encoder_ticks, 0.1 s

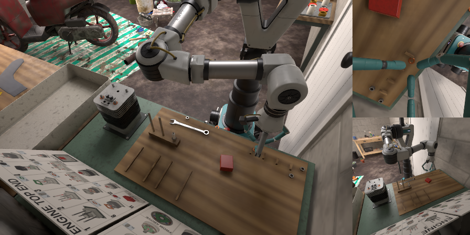R joints 77 21 -90 121 73 -93 -74, 434 55 34, 0 0 -100, -99 12 0, 24, tips 0 -18 167, 16 9 168, -16 9 167. Torso joints 316. Base. Camera 846 -63 662, -57 -25 -78, -32 94 -7
2919,2287,1026,3424,2881,987,1208,24,0,-18,167,16,9,168,-16,9,167,316,0,0,2048

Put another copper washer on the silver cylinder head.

2918,2283,1024,3424,2876,990,1207,24,0,-18,167,16,9,168,-16,9,167,316,0,0,2048
